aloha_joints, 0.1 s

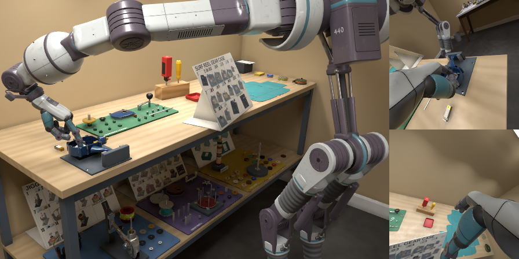R joints 119 21 -63 112 70 -114 81, 597 67 567, 0 0 -100, 100 0 0, 119, tips 21 -14 152, 30 130 154, 6 130 155. L joints 89 84 -106 46 -50 95 23, 338 890 56, 1 3 -100, 36 93 3, 0, tips 45 -96 117, 39 -136 150, 8 -50 80. Torso joints 500. Base. Camera -923 989 584, 83 -42 -37, -44 -90 3
[1.561, 1.460, -1.847, 0.802, -0.875, 1.662, 0.398, 0.00, 0.045, -0.096, 0.117, 0.039, -0.136, 0.150, 0.008, -0.050, 0.080, 2.078, 0.362, -1.091, 1.957, 1.220, -1.988, 1.408, 1.00, 0.021, -0.014, 0.152, 0.030, 0.130, 0.154, 0.006, 0.130, 0.155, 0.500, 0.000, 0.000, 0.000]

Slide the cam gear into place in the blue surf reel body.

[1.561, 1.459, -1.847, 0.805, -0.875, 1.658, 0.401, 0.00, 0.045, -0.095, 0.117, 0.040, -0.135, 0.150, 0.008, -0.050, 0.080, 2.077, 0.362, -1.092, 1.957, 1.220, -1.988, 1.408, 1.00, 0.021, -0.014, 0.152, 0.030, 0.130, 0.154, 0.006, 0.130, 0.155, 0.500, 0.000, 0.000, 0.000]
